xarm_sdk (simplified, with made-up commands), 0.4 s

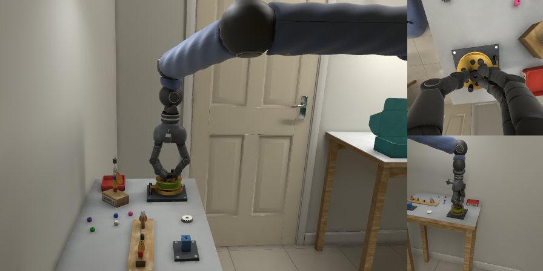R 665 -730 83, 0 0 -100, 90 -43 0, 15, tips 0 -22 176, 15 14 176, -15 17 177. Base. Camera 1007 336 505, -39 -89 -25, -92 39 5
arm.set_servo_cartesian([665.2, -730.4, 83.1, -179.9, -0.1, 64.3])
arm.set_gripper_position(85)
arm.move_thumb(0.0, -22.0, 176.2)
arm.move_index(15.2, 14.4, 176.2)
arm.move_middle(-15.2, 17.1, 177.1)
base.move(0.0, 0.0, 0.0)

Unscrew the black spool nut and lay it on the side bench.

arm.set_servo_cartesian([665.1, -732.3, 83.2, -180.1, -0.3, 43.6])
arm.set_gripper_position(158)
arm.move_thumb(0.0, -27.6, 176.3)
arm.move_index(15.2, 25.1, 177.8)
arm.move_middle(-15.2, 24.6, 178.1)
base.move(0.1, 0.0, 0.0)
